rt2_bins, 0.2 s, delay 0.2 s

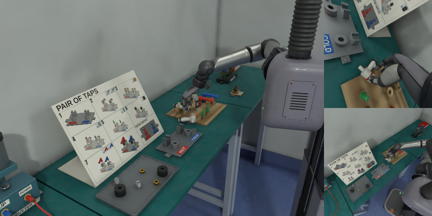R 396 -297 68, -22 0 -98, 97 12 -21, 11, tips 13 22 104, 13 56 105, 5 36 63, -8 34 55. Base. Camera 228 861 639, 23 -87 -43, -97 -25 -3

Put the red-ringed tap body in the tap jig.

0 126 136 119 126 127 130 219 128 128 128 128 128 128 128 128 128 128 128 128 128 128 128
